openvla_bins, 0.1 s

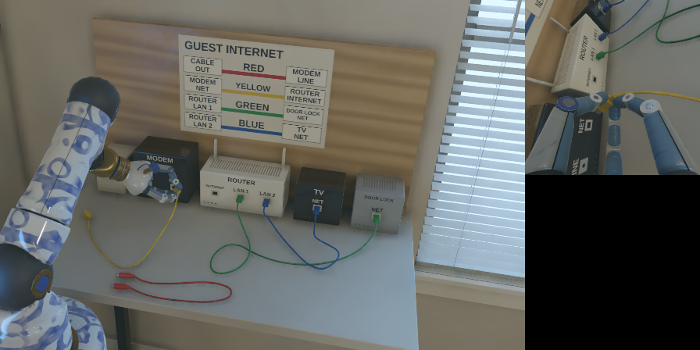R -232 46 1490, 75 37 54, -44 90 0, 5, tips 0 -16 146, 5 6 143, -5 7 143. Base. Camera 848, 4 -88 -47

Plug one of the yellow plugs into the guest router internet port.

143 130 132 122 140 110 35 128 128 128 128 128 128 128 128 128 128 128 128
